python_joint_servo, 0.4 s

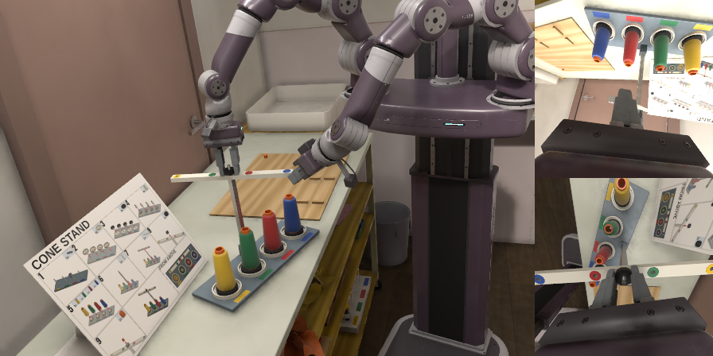R joints 35 23 35 82 0 40 118, 401 -424 278, 0 0 -100, 45 -89 0, 27. L joints -39 36 43 66 84 43 -133, 368 -251 263, -15 -75 -64, 98 -19 0, 0. Torso joints 885. Base. Camera 1331 353 795, -74 -53 -42, -52 84 -13
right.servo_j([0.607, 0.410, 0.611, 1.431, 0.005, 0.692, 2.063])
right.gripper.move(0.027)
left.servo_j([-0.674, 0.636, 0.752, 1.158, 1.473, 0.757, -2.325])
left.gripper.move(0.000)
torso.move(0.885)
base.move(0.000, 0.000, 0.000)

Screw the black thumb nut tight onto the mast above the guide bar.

right.servo_j([0.600, 0.390, 0.622, 1.453, -0.002, 0.676, 2.053])
right.gripper.move(0.019)
left.servo_j([-0.678, 0.611, 0.787, 1.160, 1.535, 0.729, -2.366])
left.gripper.move(0.003)
